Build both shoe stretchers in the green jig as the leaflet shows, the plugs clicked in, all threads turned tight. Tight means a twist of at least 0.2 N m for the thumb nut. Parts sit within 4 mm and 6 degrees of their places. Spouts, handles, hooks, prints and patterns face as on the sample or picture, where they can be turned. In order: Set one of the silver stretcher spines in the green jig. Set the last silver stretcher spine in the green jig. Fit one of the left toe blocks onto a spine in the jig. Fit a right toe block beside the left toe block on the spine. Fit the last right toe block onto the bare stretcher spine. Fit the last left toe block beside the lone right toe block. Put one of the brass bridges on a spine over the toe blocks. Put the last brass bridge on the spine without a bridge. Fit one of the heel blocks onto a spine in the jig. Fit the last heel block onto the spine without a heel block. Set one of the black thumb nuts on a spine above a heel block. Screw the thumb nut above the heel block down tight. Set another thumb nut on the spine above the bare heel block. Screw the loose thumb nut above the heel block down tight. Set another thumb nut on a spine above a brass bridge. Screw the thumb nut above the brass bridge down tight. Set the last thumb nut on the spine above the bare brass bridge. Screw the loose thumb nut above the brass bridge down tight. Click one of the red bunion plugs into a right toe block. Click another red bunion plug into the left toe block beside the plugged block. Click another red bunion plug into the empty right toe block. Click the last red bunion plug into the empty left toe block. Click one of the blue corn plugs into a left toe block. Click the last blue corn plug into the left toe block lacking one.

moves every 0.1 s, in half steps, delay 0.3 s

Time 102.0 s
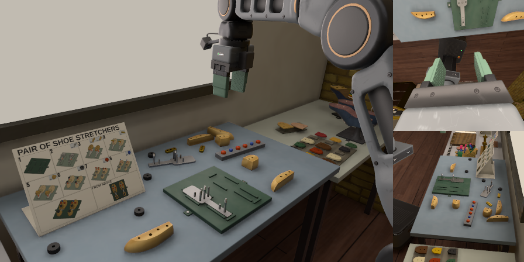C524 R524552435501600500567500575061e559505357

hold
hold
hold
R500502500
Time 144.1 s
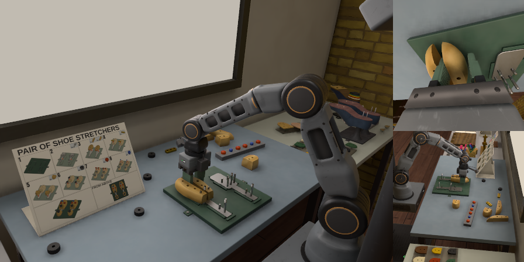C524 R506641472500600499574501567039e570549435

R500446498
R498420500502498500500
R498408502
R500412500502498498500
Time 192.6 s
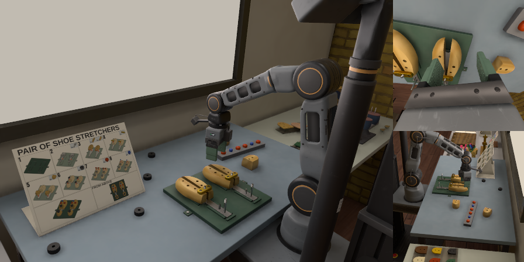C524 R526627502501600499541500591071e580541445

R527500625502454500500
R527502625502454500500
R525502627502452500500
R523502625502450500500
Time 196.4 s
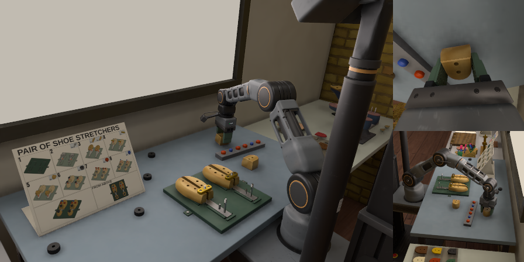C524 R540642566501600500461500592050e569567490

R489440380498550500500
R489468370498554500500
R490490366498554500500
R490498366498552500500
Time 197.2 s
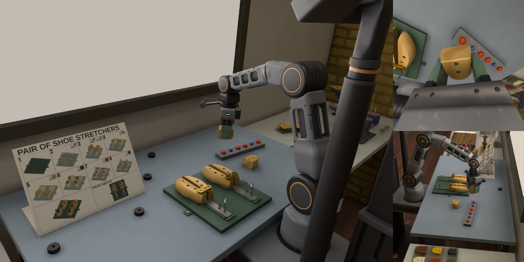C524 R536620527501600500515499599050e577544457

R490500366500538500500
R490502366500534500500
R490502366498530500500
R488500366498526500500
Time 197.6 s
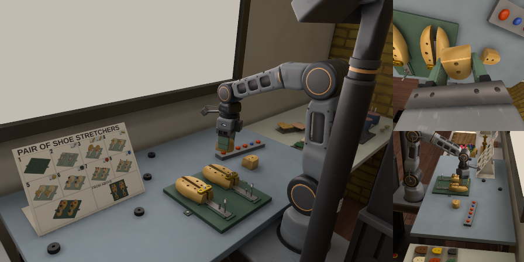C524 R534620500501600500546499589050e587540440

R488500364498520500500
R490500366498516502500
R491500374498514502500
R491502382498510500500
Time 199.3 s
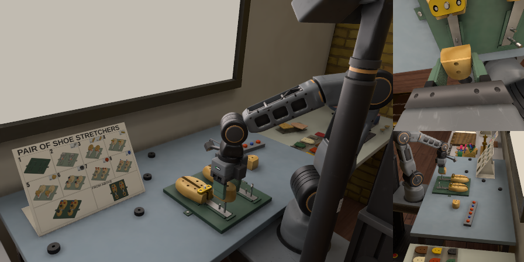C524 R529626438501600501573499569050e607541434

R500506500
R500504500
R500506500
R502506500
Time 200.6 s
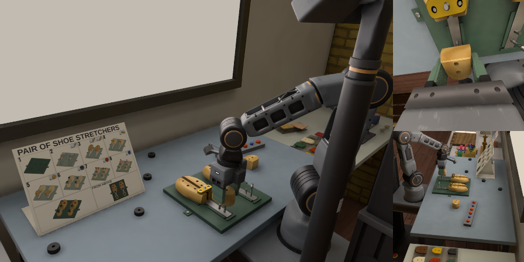C524 R529629438500600501573499569050e605541435

R500536500
R500526500
R500514500
R500506500
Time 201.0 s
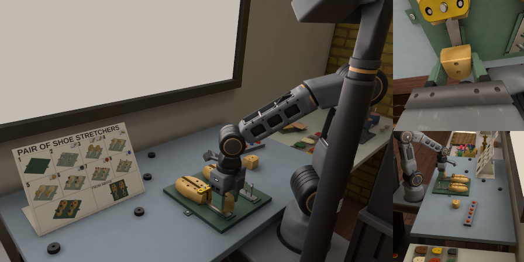C524 R529635438501600501573499569050e601540435

hold
hold
R500504500500500500514
hold
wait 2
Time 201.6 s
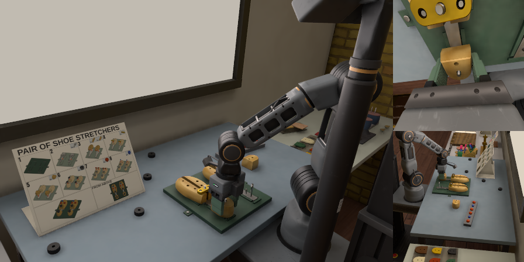C524 R529639438501600501572499569050e598540435

hold
hold
hold
hold
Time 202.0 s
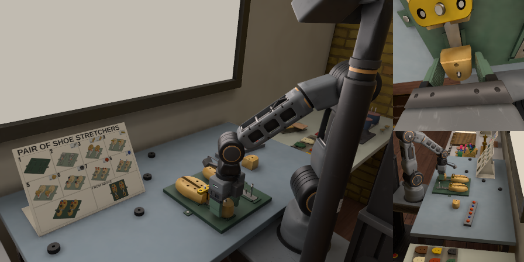C524 R529639438501600501572499569064e598540435

R500488500
R500470500500500500507
R500440502
R502414508500498500500
R509398530500494500500
R516402556500488500500
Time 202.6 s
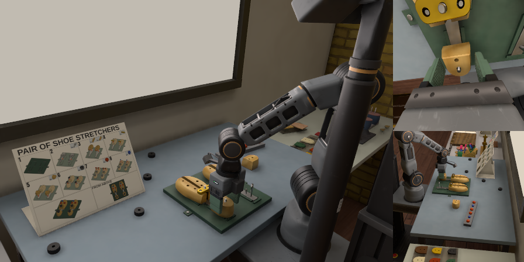C524 R529635438501600501572499569064e600540435

R526426589500482500500
R533456613500476498500
R539482625500472498500
R543496627500472498500
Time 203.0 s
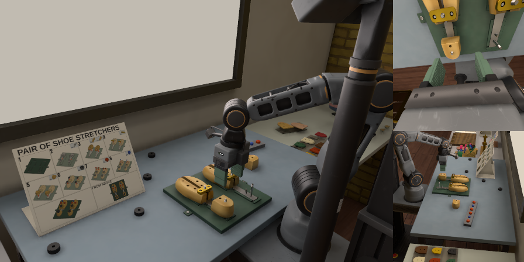C524 R531615446500600500568500573066e611542432

R547502625502470500500
R547502627502466500500
R549502625502462498500
R551502625502458498500
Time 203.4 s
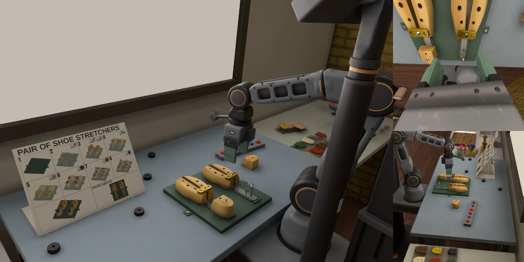C524 R539612471501600499553501585071e608542424

R555502624502454500500
R557502624502450500500
R561502624502446498500
R563502622502444498500
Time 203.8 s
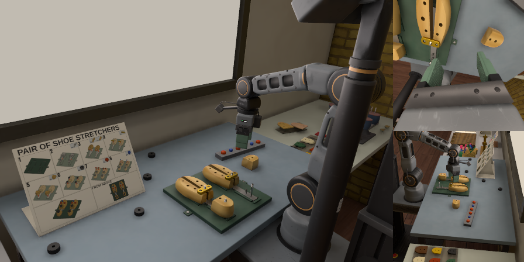C524 R549612497500600499528501596071e596540427

R567502620502442500500
R565504616502442500500
R563510606502444498500
R554518587502450498500
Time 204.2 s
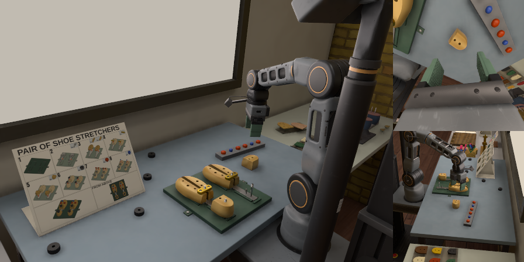C524 R562612521500600499491501600071e588540442

R538524559502466500500
R521526533502480500500
R508518512
hold
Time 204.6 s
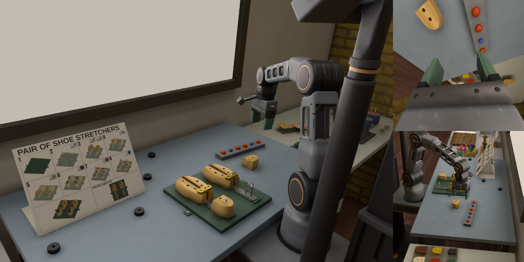C524 R573614541500600499455501589071e586543458

hold
hold
B497500505
B487500519
B475499538
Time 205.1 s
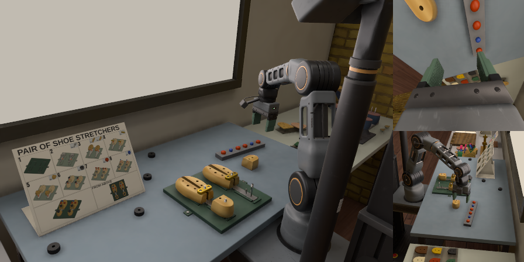C524 R575617544500600500450501587071e587545462

R500498498 B464498555
B460498561
B461498557
R500500500 B467499547
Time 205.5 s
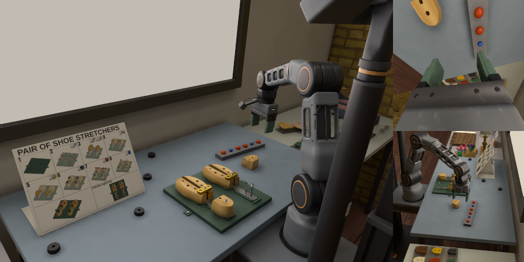C524 R572617539500600500446501584071e588545458

B479499531
R500500502
R500502504
hold
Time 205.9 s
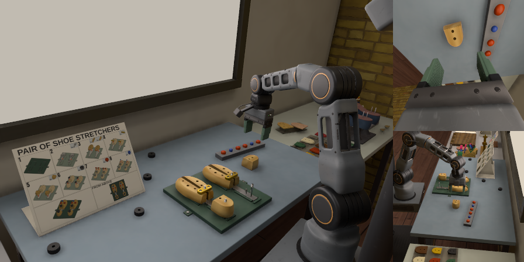C524 R564617520500600500433500574071e592545444

hold
hold
hold
R500506500
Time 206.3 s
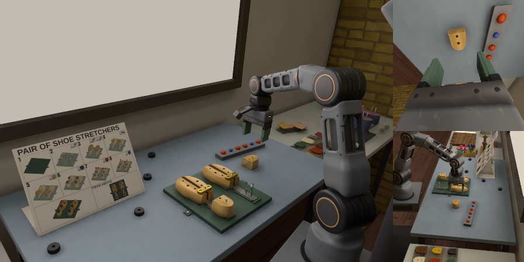C524 R563617519501600500432500573071e593545442

R498516500
R498538500
R500556500
R500566500
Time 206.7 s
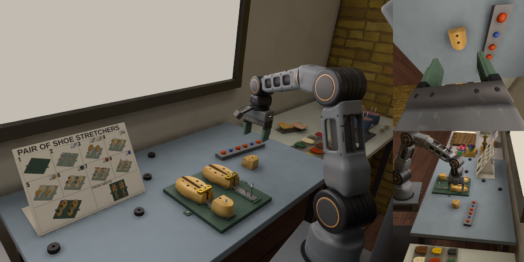C524 R563617519500600500432500573071e593545442

R500564500
R500544500
R500522500
R500508500
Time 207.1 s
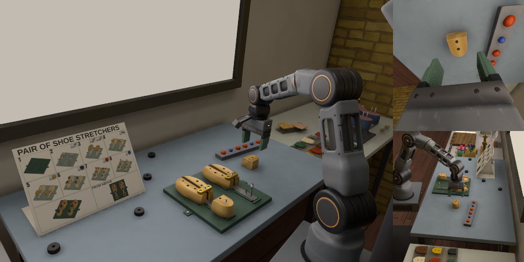C524 R563627519501600500432501573071e592546445

R500504500
hold
hold
hold
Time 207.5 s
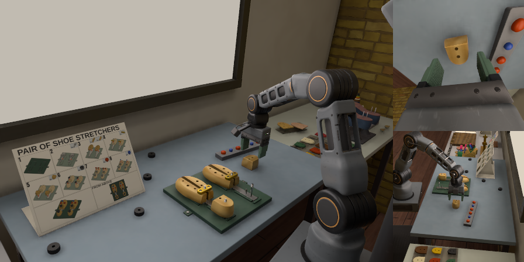C524 R563634518500600500432500573071e591547447

R500508500
R500518500500500500490
R500538500
R500550500
R500546500
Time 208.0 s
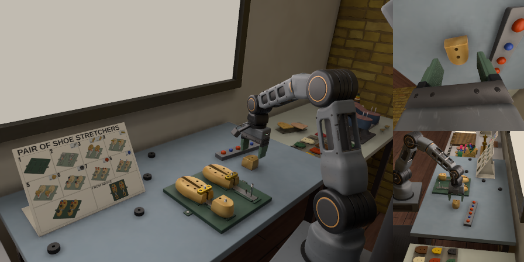C524 R563634518500600500432500573071e591547447

R500528500
R500512500
hold
hold
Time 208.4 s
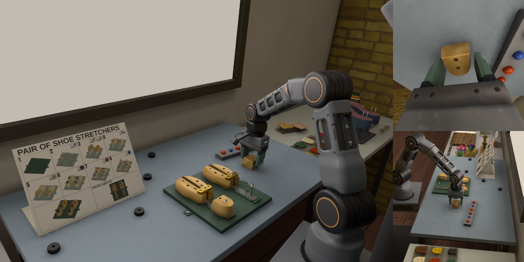C524 R563643518501600500432501573061e590549451

R500498500500500500478
hold
hold
hold
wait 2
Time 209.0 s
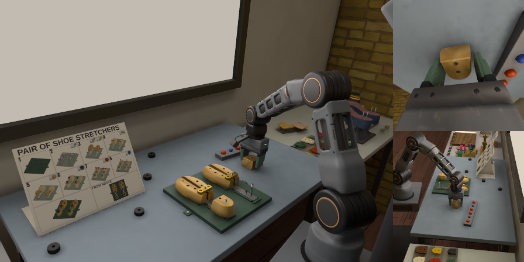C524 R563645518500600500432500573061e589549451

hold
hold
hold
hold
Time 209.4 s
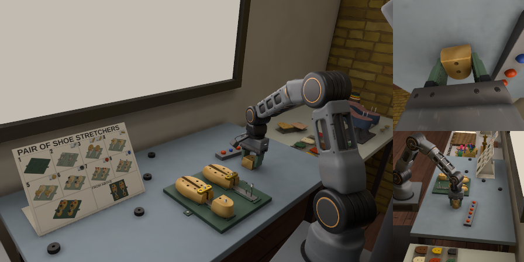C524 R563645518500600500432500573050e589549451

R500488500
R500472498
R498440492500506500500
R497414480500518500500
R493402458500536500500
R490410436500554500500
R484438420500566500500
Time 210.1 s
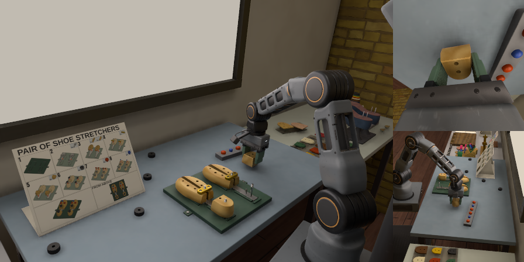C524 R563639518501600500433501574050e591548448

R482468413498574500500
R482490411498574500500
R484498408498574500500
R484500408500572500500
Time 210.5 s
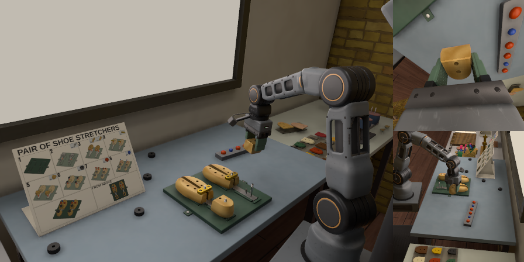C524 R561621506501600501462499592050e595542433

R482502409500570500500
R482502409498568500500
R482502409498566502500
R484500416500560502500
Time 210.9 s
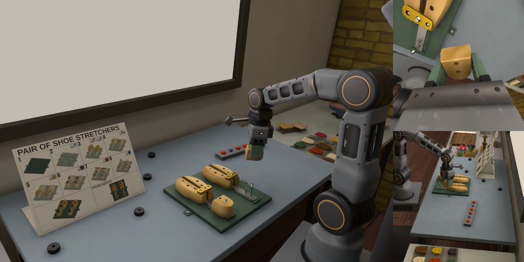C524 R557619487501600501514499599050e601540420

R486502422500554500500
R490514440498540500500
R493524462498524500500
R494526482498512500500
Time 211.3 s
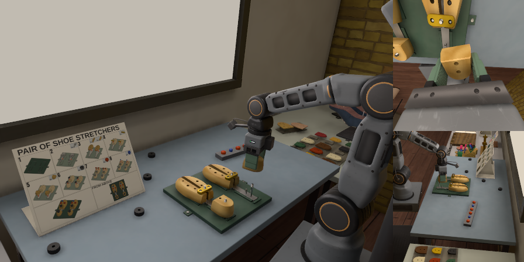C524 R554620469501600501556499583050e609540411

R498522494
R500516500
hold
hold
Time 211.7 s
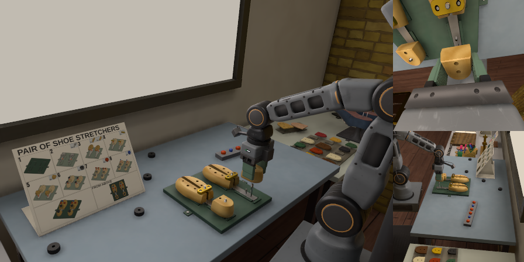C524 R552623460501600500572499569050e612540409

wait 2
R498506500
R498512500
R500512500
R500506500
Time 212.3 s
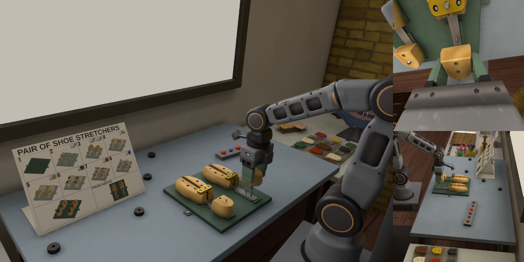C524 R552625460501600500573499569050e611540410

R500504500
R500506500
R500506500
R500506500
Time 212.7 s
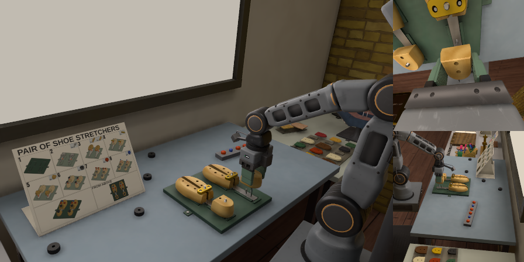C524 R552627460501600500572499569050e610540411

hold
hold
hold
R500504500
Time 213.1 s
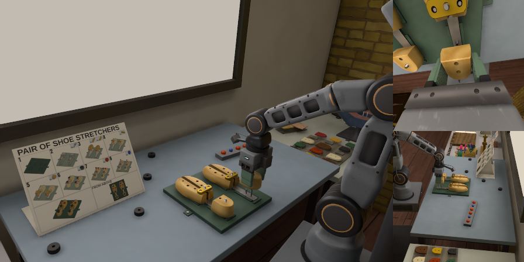C524 R552629460501600500572499569050e610540411

R500510500
R500522500
R500532502
R500538500
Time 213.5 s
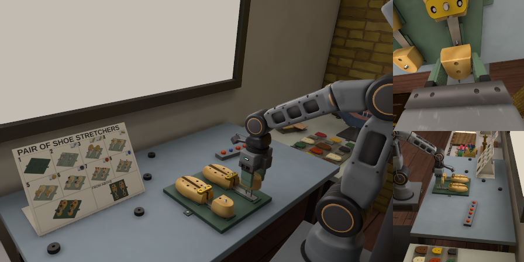C524 R552630460501600500572499569050e609540411

R498536500
R498526500
R500514502
R500506502
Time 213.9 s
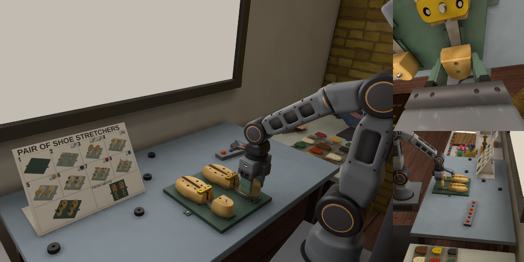C524 R552636460501600500572499569050e607540414

hold
R500504502500502500500
hold
hold
R500504502500500500514
